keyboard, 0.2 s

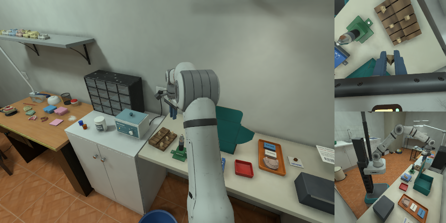R 32 509 702, 1 100 -1, -54 1 84, 14. Base. Camera 692, 0 56 83, 100 0 0

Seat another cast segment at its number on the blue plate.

> d36 r12 s39 e12 x5
